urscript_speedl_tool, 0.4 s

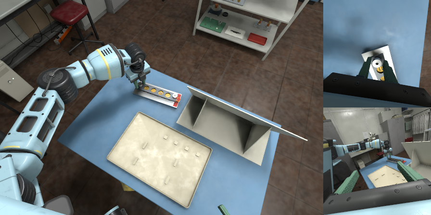R 107 494 -59, -52 7 85, 85 4 52, 110. L -107 725 526, 0 100 0, 80 0 60, 33. Base. Camera 783, 1 88 47, 100 -1 0

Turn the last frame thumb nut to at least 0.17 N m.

speedl(in_tool([0.000, 0.000, 0.000, 0.00, 0.00, 0.00]), a=5) # right
rq_move(0) # right
speedl(in_tool([0.000, 0.000, 0.000, 0.00, 0.00, 0.04]), a=5) # left
rq_move(255) # left
set_base([0.000, 0.000, 0.000])
